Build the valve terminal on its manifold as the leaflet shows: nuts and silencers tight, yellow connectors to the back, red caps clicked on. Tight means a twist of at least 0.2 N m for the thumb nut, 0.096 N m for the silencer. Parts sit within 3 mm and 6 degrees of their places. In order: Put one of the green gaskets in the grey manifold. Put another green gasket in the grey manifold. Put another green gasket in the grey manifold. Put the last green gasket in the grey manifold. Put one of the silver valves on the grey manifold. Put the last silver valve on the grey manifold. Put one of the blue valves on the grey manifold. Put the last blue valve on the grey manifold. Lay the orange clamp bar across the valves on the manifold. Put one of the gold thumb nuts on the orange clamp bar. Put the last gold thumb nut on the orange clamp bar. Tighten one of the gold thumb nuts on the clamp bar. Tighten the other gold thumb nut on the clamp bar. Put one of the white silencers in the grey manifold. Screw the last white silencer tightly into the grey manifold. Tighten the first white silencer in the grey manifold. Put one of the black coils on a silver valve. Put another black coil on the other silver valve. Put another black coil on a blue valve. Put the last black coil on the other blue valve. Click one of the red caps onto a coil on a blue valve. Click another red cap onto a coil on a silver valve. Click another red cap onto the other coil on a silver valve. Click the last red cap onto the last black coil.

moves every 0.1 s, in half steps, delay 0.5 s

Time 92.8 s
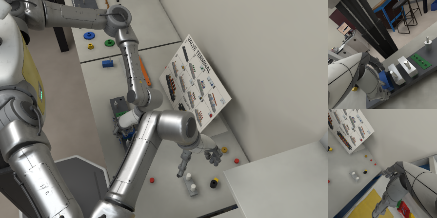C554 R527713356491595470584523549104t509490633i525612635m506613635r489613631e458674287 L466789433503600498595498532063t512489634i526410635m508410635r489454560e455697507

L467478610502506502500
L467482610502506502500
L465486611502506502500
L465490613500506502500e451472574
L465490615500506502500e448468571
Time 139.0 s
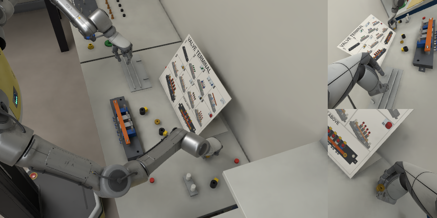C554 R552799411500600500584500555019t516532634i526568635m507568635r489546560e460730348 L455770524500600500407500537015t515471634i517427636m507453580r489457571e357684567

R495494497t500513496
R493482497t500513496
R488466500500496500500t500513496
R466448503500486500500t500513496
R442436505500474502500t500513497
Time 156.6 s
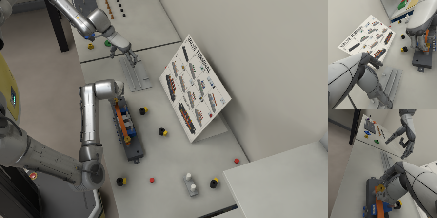C554 R449783473497600500520501598019t515531634i526566636m507567635r489546560e436753364 L455770524500600500407500537104t509509633i526388635m507388636r489457571e357684567

R500496498t500497500i500503500m500503500 Lt502490500i500510500m500511500
R500490498t499494500i500508500m500508500r500499503 Lt502490500i500510500m500511500
R499480496500502500500i500508500r500498506 L499494496t502490500i500510500m500511500
R502468486500510500500t500498500m500504500r500497507 L499484494500504500500t502490500i500510500m500505500
R507462469500522500500r500499506 L496472488500510500500t501492500i500505500m500505500
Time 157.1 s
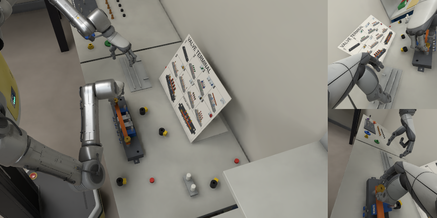C554 R449783473497600500520501598022t515530634i526568636m507569636r489546560e436753364 L455770524500600500407500537073t511494634i526403636m507406635r489457571e357684567

R515462443500542500500t500501500r500500504 L493468471500530500500t500498500i500505500
R522466422500558498500r500500503 L492472451500552500500t500498500i500504500
R526474407500568498500i500499500 L492482436500570500500t500497499m500502499
R529482402498572498500 L491490431502578502500t500501500m500501500
R529492402498574498500e450524477 L491498429500582502500t500499500i500501500m500501500
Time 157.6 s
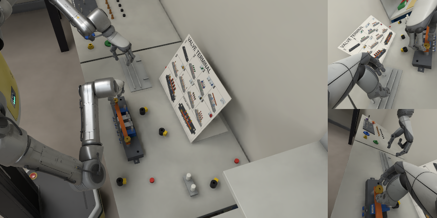C554 R449779472497600500523501597036t514524634i526576636m507577636r489544566e436752363 L455769524500600500407500538044t514480634i526418636m507421635r489457571e357683567

R529496402498574498500 L489502427500584502500t500493499i500504499m500504499r500500499
R529504402496574499500 L488504425498584502500t500499501i500499500m500499500r500500501
R527508403496574499500 L488508425500582502500t500501501i500498500
R526518409496568499500 L488512425500582502500r500500501
R522524420496560499500e465510495 L490516425500582502500
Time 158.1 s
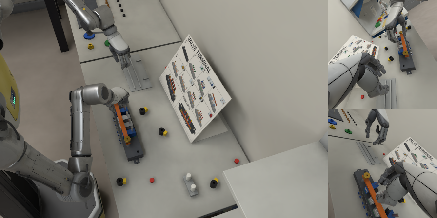C554 R456771451498600502572500570035t514525634i526576636m507577636r489543571e422760354 L453764511501600501440500580035t514476634i526424636m507424635r489457571e372670565

R515530443496542499500 L491520427500582502500
R511532466496526499500 L491524427500582502500
R505530483498512498500 L489530431500580502500e590536429
R501524494 L490534437502572502500
R497518496 L492536451502554500500
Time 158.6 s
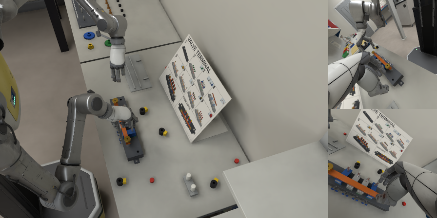C554 R464774427499600502599501514035t514525634i526576636m507577636r489543571e409765350 L451766493501600500510500600034t514474634i526424635m507424635r489457572e391679557

R496512499 L495538466502536500500
L496532485500518500500
L497524494500506500500
L498518498
L498512498
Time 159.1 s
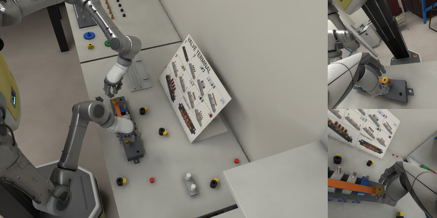C554 R466780421500600500600500497035t514525634i526576636m507577636r489543571e406766349 L449773477500600500567500574035t514474634i526423635m507424635r489457572e408687544

hold
L498500498
hold
hold
hold
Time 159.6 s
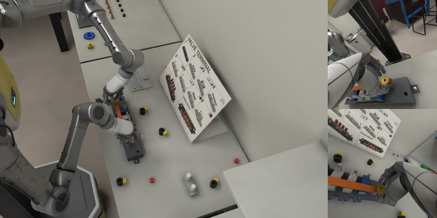C554 R466782421500600500600500497035t514525634i526576636m507577636r489543571e405766348 L449781473500600500579500562035t514474634i526423635m507424635r489457572e414693538

hold
hold
R498500500
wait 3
R500498498 L498502500t501495500i500503500m500503500
L498504500t501494500i500507500m500507500
Lt501494500i500505500m500505500
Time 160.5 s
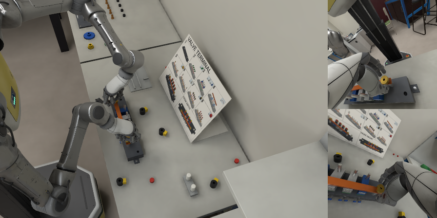C554 R466782421500600500600500497035t514525634i526576636m507577636r489543571e405766348 L449782473500600500578500562035t514474634i526423635m507424635r489457572e413693538

L500500498t500500499i500505500m500505500
L498500498t500499499i500501500m500501500
L498500498502502500500t501488497i499505499m500504498r500500498
L498500500502504500500t503472491i498512496m500511495r500500497
L498498498500508500500t504463484i498517493m499516492r500500497
L498498498500526500500t505461482i498518493m499518492r500500497e519496481
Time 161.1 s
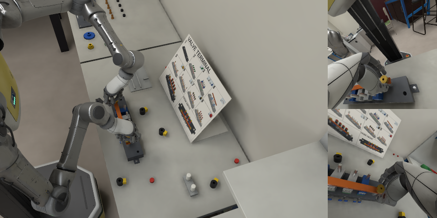C554 R466782421500600500600500497035t514525634i526576636m507577636r489543571e405766348 L449783473500600500578500562025t515470635i526429635m507429635r489457572e413694538

L497498496500548500500t504461481i497517493r500500497
L497498496500570500500t504463483i497516494r500500497
L497498496500586500500t504466485i497515495m500516493r500500497e544498445
L497498496502592500500t503468486i497513495m500514493r500499497
L495498497502590500500t502472489i497512496m500512495r500499497
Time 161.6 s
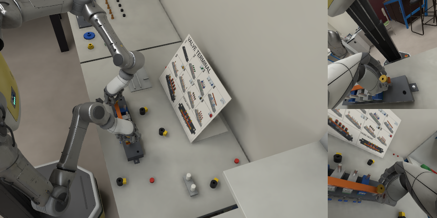C554 R466782421500600500600500497035t514525634i526576636m507577636r489543571e405766348 L449783473500600500581500558018t516466633i526434634m506432634r489457569e415694536

L496498499502576502500t502475490i498511496m500511495r500499497e532488457
L496498499502556502500t501476491i499510497m500510496r500499498
L496498499502530500500t501477492i498509497m500509496
L496498499t501477492i498509497r500498499
L496498499500502500500t501477492m500510496
